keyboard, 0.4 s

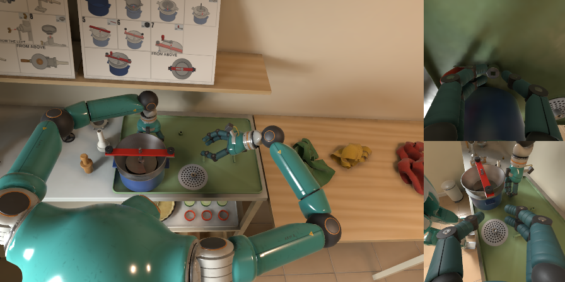R 86 821 594, -82 56 16, 20 1 98, 35, tips 0 -26 145, 12 26 146, -12 26 147. L -130 1006 722, 0 100 -9, 100 0 0, 24, tips 0 21 146, 12 -20 147, -12 -20 147. Base. Camera 1033, 10 79 60, 99 -13 0

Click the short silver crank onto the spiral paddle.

L> a1 f3 x11 thumb 0 -2 -1 index 0 3 0 middle 0 8 0
